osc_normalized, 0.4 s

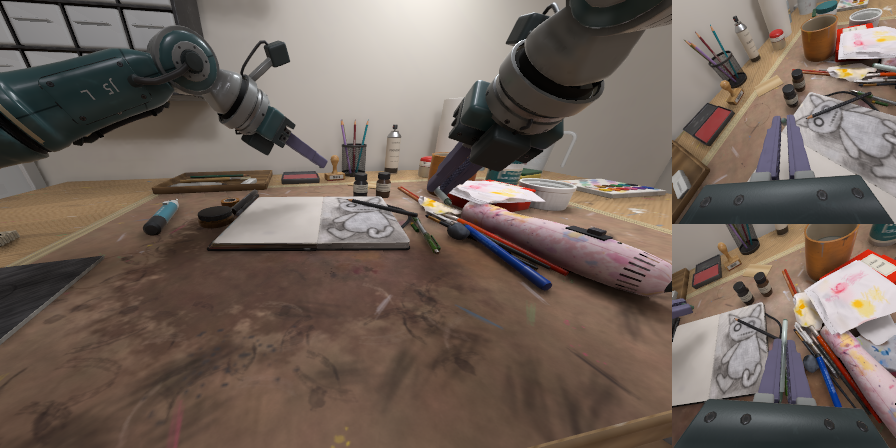R 525 114 78, 55 47 -69, 39 -88 -29, 7. L 512 334 96, 84 -12 -54, -26 -95 -19, 8. Head 35 24. Camera 175 53 159, 75 53 -41, 58 -82 0

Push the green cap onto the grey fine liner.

[-0.054, 0.014, 0.104, 0.207, 0.174, -0.268, 1.00, -0.194, -0.245, 0.170, 0.142, -0.267, -0.332, 1.00, 0.000, 0.000]
